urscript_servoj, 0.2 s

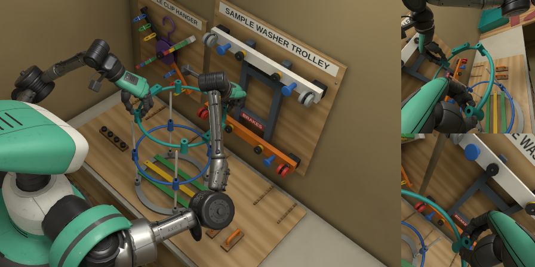R joints 82 22 -45 83 47 -99 32, 588 -101 1259, 1 -1 -100, 99 13 1, 10, tips 15 35 124, 25 62 125, 6 57 124, -10 43 56, -22 42 51. L joints 76 43 -41 119 86 -93 17, 391 75 1258, 1 -1 -100, -60 80 -1, 12, tips 15 -31 124, 24 -59 125, 5 -57 125, -10 -43 56, -22 -41 51. Torso joints 359. Base. Camera -187 -659 2204, 51 43 -75, 69 -73 6
servoj([1.4282, 0.3864, -0.7868, 1.4453, 0.8187, -1.7272, 0.5664]) # right
rq_move(229) # right
set_thumb([0.015, 0.035, 0.124]) # right
set_index([0.025, 0.062, 0.125]) # right
set_middle([0.006, 0.057, 0.124]) # right
set_ring([-0.010, 0.043, 0.056]) # right
set_little([-0.022, 0.042, 0.051]) # right
servoj([1.3246, 0.7439, -0.7110, 2.0855, 1.4979, -1.6311, 0.2969]) # left
rq_move(224) # left
set_thumb([0.015, -0.031, 0.124]) # left
set_index([0.024, -0.059, 0.125]) # left
set_middle([0.005, -0.057, 0.125]) # left
set_ring([-0.010, -0.043, 0.056]) # left
set_little([-0.022, -0.041, 0.051]) # left
set_torso([0.359])
set_base([0.000, 0.000, 0.0000])

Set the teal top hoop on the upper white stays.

servoj([1.4184, 0.3243, -0.8163, 1.4182, 0.7883, -1.6997, 0.5938]) # right
rq_move(254) # right
set_thumb([0.016, 0.053, 0.117]) # right
set_index([0.022, 0.048, 0.120]) # right
set_middle([0.006, 0.051, 0.121]) # right
servoj([1.2599, 0.8299, -0.6702, 2.1063, 1.5212, -1.6098, 0.2344]) # left
rq_move(255) # left
set_thumb([0.018, -0.052, 0.117]) # left
set_index([0.022, -0.050, 0.121]) # left
set_middle([0.005, -0.048, 0.120]) # left
set_ring([-0.010, -0.044, 0.055]) # left
set_little([-0.021, -0.041, 0.051]) # left
